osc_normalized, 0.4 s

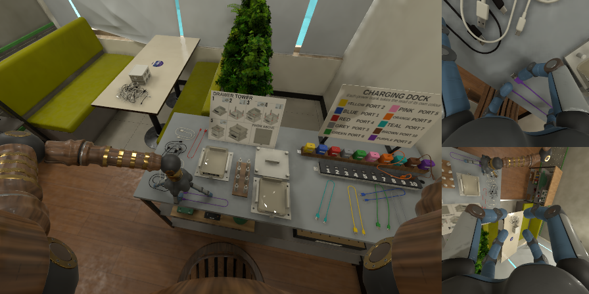R 622 -124 810, 0 71 -71, 71 50 50, 56, tips 0 -38 179, 38 0 179, 0 38 179, -38 0 179. L 454 196 11, 0 0 -100, 99 -17 0, 24, tips 0 22 163, 146 0 157, 0 -22 163, -146 0 157. Base. Head 0 54. Camera 111 0 884, 58 0 -81, 0 -100 0

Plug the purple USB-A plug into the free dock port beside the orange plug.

[0.000, 0.000, 0.000, 0.000, 0.000, 0.000, 0.43, 0.000, 0.000, 0.000, 0.000, 0.000, 0.000, 0.000, 0.000, 0.000, 0.000, 0.000, 0.000, -0.001, 0.000, -0.058, 0.000, 0.000, 0.000, 0.76, 0.000, 0.000, 0.000, 0.000, 0.000, 0.000, 0.000, 0.000, 0.000, 0.000, 0.000, 0.000, 0.000, 0.000, 0.000, 0.000, 0.000]
